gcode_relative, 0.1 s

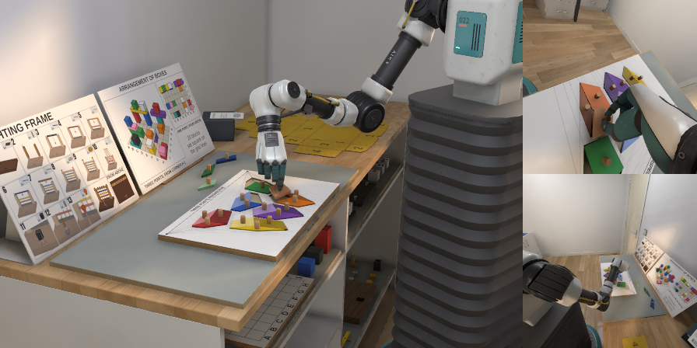R 489 -243 924, -11 -5 -99, 57 82 -11, 2, tips 16 34 124, 16 56 125, 7 45 63, -10 43 56, -22 41 51. Base. Camera 1580 1028 1567, -59 -73 -34, -78 63 0

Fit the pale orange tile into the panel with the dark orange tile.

G91 G1 X1.0 Y0.7 Z-2.3 A0.0 B0.0 C0.0 S0.0
